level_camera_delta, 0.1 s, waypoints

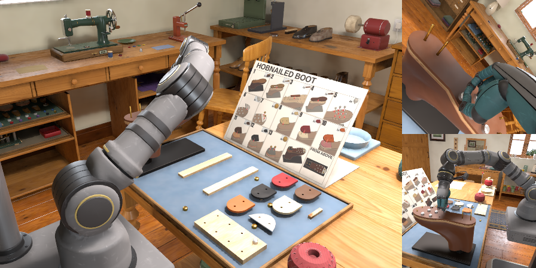R -102 422 1065, 0 100 0, -70 0 71, 0, tips 14 33 90, 17 42 91, 5 37 55. Base. Camera 609, 0 43 90, 100 1 0

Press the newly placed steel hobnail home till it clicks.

R509483481500501501501t500497500i499505500m500500503 B501499500
